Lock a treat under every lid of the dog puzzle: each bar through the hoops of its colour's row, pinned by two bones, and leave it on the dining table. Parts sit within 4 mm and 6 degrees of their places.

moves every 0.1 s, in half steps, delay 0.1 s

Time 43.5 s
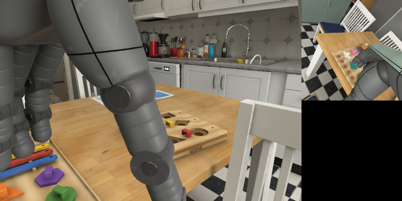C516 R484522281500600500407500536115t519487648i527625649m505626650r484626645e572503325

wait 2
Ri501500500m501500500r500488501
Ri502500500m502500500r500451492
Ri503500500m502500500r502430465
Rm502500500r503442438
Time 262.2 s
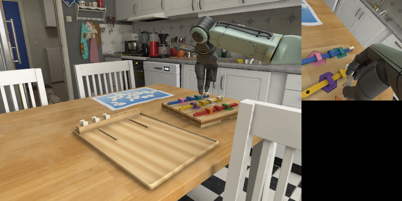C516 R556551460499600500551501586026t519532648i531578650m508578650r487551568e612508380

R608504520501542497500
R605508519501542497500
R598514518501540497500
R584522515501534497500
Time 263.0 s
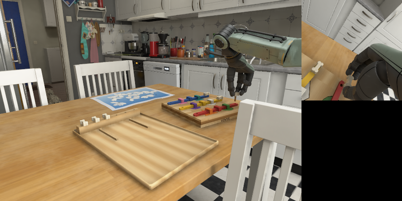C516 R593558467499600500587501550026t519532648i531578650m508578650r487551568e619509378

hold
hold
R497500503502504499500
R495502504504506498500
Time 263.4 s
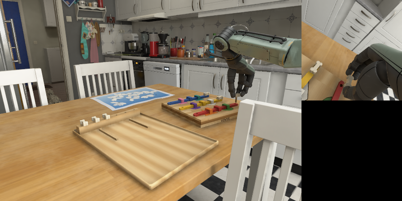C516 R593558466500600500587500550026t519532648i531578650m508578650r487551568e619509378

R497504503
R500506500
R500510500
R500512500
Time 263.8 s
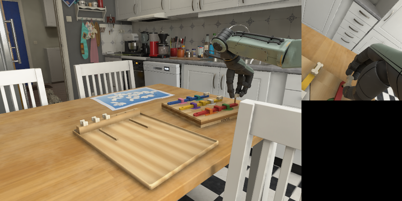C516 R593559467501600502588498547026t519532648i531578650m508578650r487551568e618508379

R500508500
hold
hold
hold
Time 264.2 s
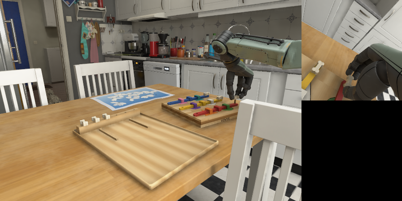C516 R593561467501600502588498547026t519532648i531578650m508578650r487551568e618508379

R503502497
R503506497
R501506497
R500506500
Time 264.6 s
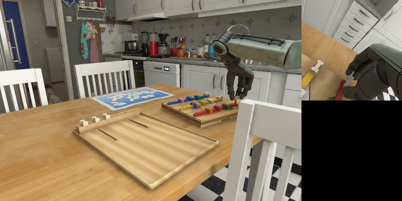C516 R593561467501600502588498547026t519532648i531578650m508578650r487551568e618508378

R500508500
R500508500
hold
R500502500
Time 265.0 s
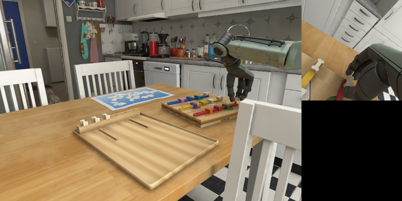C516 R593563467501600502588498547026t519532648i531578650m508578650r487551568e618509378

hold
hold
R500504500
R500510500
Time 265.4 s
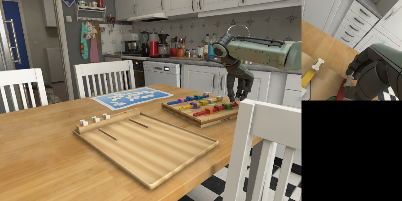C516 R593564467501600502588498547026t519532648i531578650m508578650r487551568e618509378

R500512500
R500510500t502510498i499492498r500501499
R500506500
hold
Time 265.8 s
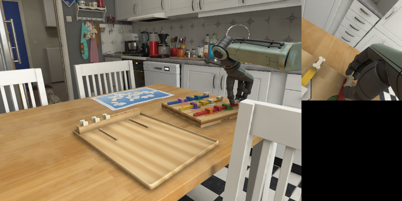C516 R593566467501600502588498547026t519532649i531578650m508578650r487552567e618509378

hold
Rt501508498i499494498m500497499
Rt500503500i500498500m500499500
Rt500499500i500501500m500501500
hold
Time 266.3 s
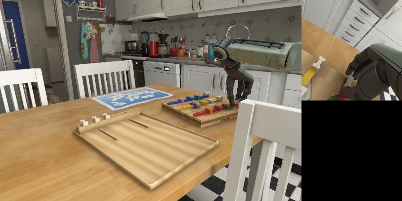C516 R593566467501600502588498547028t519531649i532578651m508578650r487552567e618509378

Rt500499500i500501500m500501500
Ri500501500m500501500
Rt500497500i500503500m500504500
Rt500496500i500504500m500504500
Rt500495500i500503500
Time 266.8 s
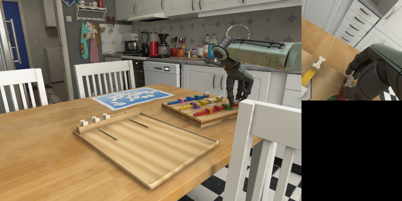C516 R593566467501600502588499547033t519529649i532581651m508581650r487552567e618509378

hold
R500498500
R496478500t501499500
R486456497500496500500t501502500i500501500r500498504
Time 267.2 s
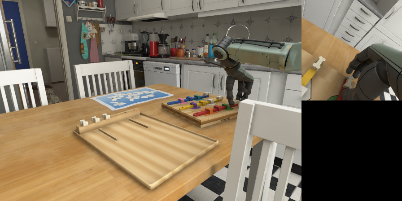C516 R593566467501600502588499547039t519525649i532583651m508583650r487552567e618509378

R452454489500482500500t500503500i499501500r500498506
R421466481499470498500r500499506
R405476479499464498500r500499507
R398482479498462501500t500501500i500500499r500499506
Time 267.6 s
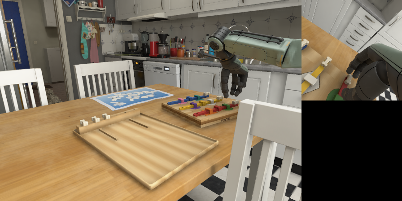C516 R581556464502600502579498561037t519528649i531584651m508583650r487550573e616508378

R398486479499462503500r500499505
R398486479499462503500m500501500
R400486478498462501500
R398486479498462501500
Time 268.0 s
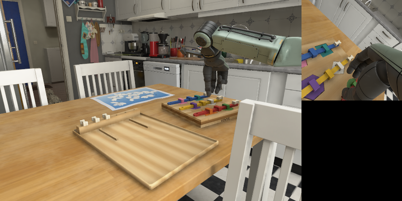C516 R561553460501600502561498579036t519528649i531584650m508583650r487549579e612508379

R398488479499462503500
R398488479499460503500
R398486477499460503500
R398484477499462503500
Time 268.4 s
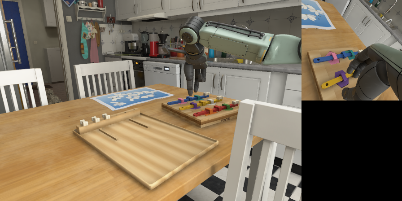C516 R538550455501600502535498594037t519528649i531584650m508584650r487549579e605507381

R398486479498462501500
R398488479498462501500
R398486479499462503500
R398484479499462503500
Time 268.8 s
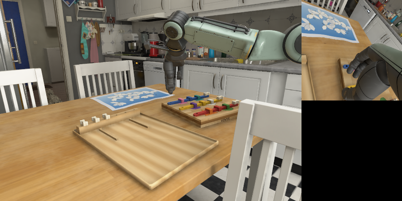C516 R515547450501600501507499600037t519528649i531584650m508584650r487549579e595504384

R398486479499462503500
R398486479499460503500
R398486479499460503500
R399486481500462500500
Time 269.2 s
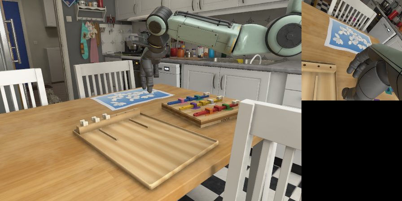C516 R490544444500600500473500596037t519528649i531584650m508584650r487549579e581498386

R399486481500462500500
R398484479499462503500
R404486481499464503500
R413488482499468503500
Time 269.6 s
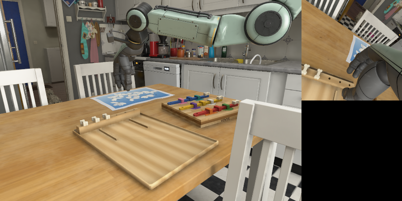C516 R470541440501600500450500586037t519528649i531584650m508584650r487549579e570492389

R432490487499474503500
R453492491499482503500
R477496497499490503500
R494498500
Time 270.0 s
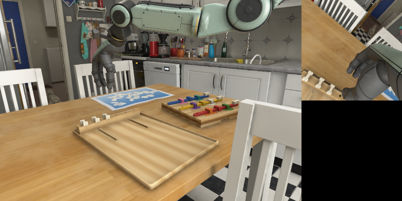C516 R454539436501600500433501574037t519528649i531584650m508584650r487549579e559484391

R501500502
hold
hold
R500510500e500510500
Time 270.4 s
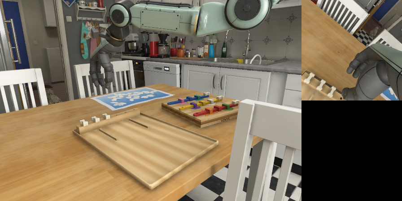C516 R454539436500600500432500574037t519528649i531584650m508584650r487549579e560484391

R500524500e500524500
R500538500e500536500
R500548500e500540500
R500550500e500540500
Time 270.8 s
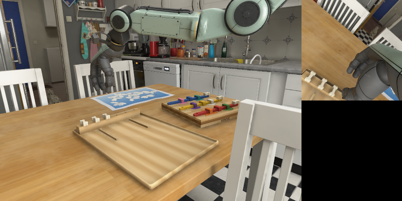C516 R454545436500600500432500574037t519528649i531584650m508584650r487549579e560491391

R500542500e500540500
R500536500e500540500
R500538500e500540500
R500538500e500540500
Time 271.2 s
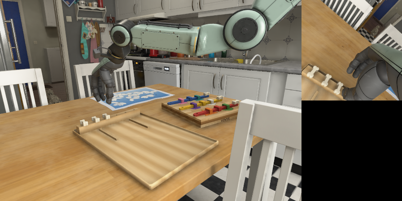C516 R454554436500600500432500574037t519528649i531584650m508584650r487549579e560497391

R500532500e500540500
R500522500e500534500
hold
hold
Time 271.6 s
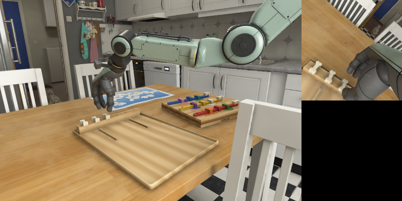C516 R454561436500600500432500574037t519528649i531584650m508584650r487549579e560506391

hold
hold
hold
R500514500
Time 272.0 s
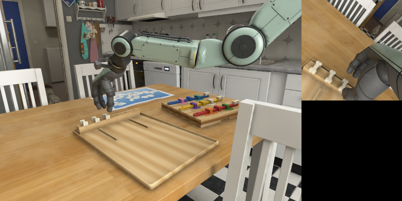C516 R454561436500600500432500574037t519528649i531584650m508584650r487549579e560506391

R500524500
R500526500
R500522500
R500520500
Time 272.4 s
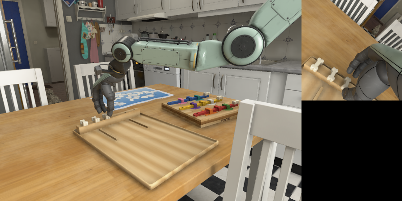C516 R454566436500600500432500574037t519528649i531584650m508584650r487549579e560506391

R500516500
R500508500
hold
hold
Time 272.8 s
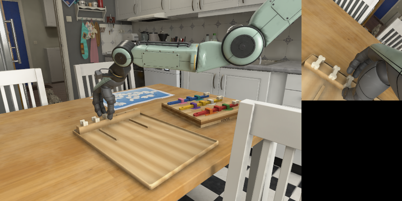C516 R454568437500600500432500574037t519528649i531584650m508584650r487549579e559506391

Rt500504500i500498500m500496500
Rt500505500i500496500m500495500
Rt500505500m500495500
Rt500499500i500496500m500495500
Rt500499500i500496501m499500500
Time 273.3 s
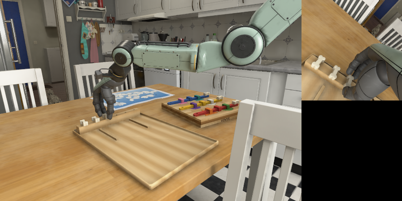C516 R454568436500600500432500574029t520531649i531580650m508579650r487549579e560506391

hold
Ri500498500m500501500
Rt500506499m500497499
Rt501508499i499498499m500495499r500500497
Rt501506499m500497499
